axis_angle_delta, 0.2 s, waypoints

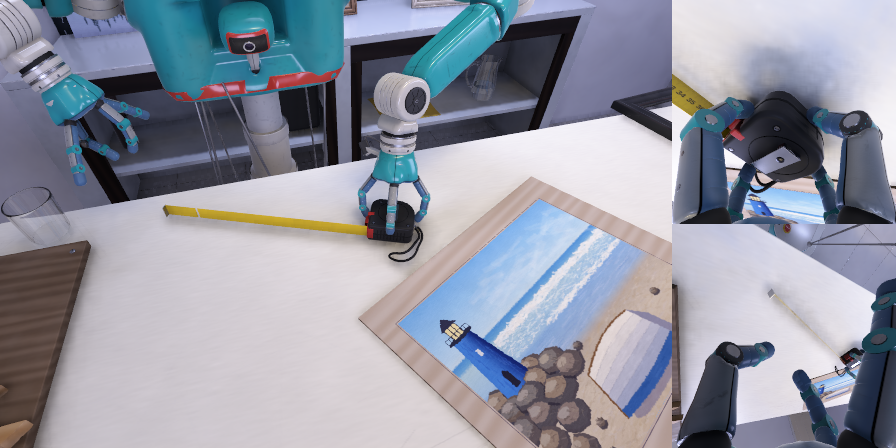R 365 -247 177, 15 38 -91, 35 84 41, 30, tips 0 -22 123, 96 0 109, 0 22 124, -96 0 109. L 490 196 29, 25 -10 -96, -88 39 -27, 77, tips 0 38 123, 46 0 123, 0 -53 123, -47 0 123. Camera 983 -11 532, -70 14 -71, 23 97 -4

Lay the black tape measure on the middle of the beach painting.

right position: 0.0 0.0 0.0; gripper: 3.0; thumb: 0.0 -0.1 0.1; index: 0.0 0.0 0.0; middle: 0.0 0.0 0.0; ring: 0.0 0.0 0.0
left position: 0.0 0.0 0.0; gripper: 5.9; thumb: 0.0 -3.0 -1.3; index: -4.4 0.0 -1.6; middle: 0.0 4.9 -1.5; ring: 4.5 0.0 -1.6
